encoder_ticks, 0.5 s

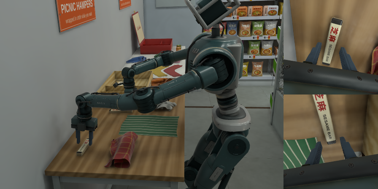R joints 66 39 -79 90 72 -85 46, 489 -192 37, 0 1 -100, 7 -100 -1, 48. L joints 71 24 -73 47 69 -78 -71, 633 244 37, 11 0 -99, -99 6 -11, 48. Torso joints 418. Base. Camera 175 1444 706, 14 -93 -34, -99 -13 -4
2801,2493,1149,3073,2868,1076,2572,48,2851,2319,1214,2582,2833,1158,1237,48,418,0,0,2048

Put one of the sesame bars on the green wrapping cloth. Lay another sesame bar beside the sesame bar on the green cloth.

2791,2489,1145,3063,2859,1088,2569,48,2843,2310,1214,2565,2830,1170,1229,48,418,0,0,2048
